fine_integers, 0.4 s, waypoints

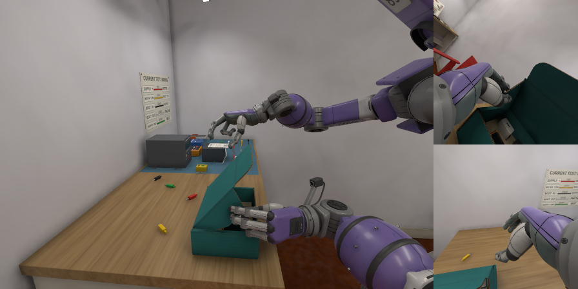R 638 -148 214, 49 45 -75, 86 -41 31, 60, tips 15 9 124, 24 84 126, 6 85 126, -10 41 66. L 579 103 112, 96 -26 -6, -27 -93 -26, 0, tips 16 -39 124, 24 -54 126, 6 -51 125, -10 -43 56. Base. Camera 562 522 375, 13 -96 -25, -99 -13 -2
63819,-14777,21429,-23276,-16476,-10758,6019,1473,931,12445,2377,8447,12565,600,8454,12563,-1002,4054,6569,57949,10316,11233,22070,-6001,21504,0,1564,-3882,12404,2351,-5406,12609,577,-5057,12545,-982,-4282,5621,0,0,0

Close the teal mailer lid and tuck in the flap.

64333,-9400,23549,-22475,-18926,-6859,5962,1476,913,12444,2375,8459,12565,598,8466,12566,-1000,4057,6513,58062,10253,10939,22168,-6123,21405,0,966,-5782,11604,2011,-3857,11949,559,-4651,12378,-980,-4285,5614,-14,30,0
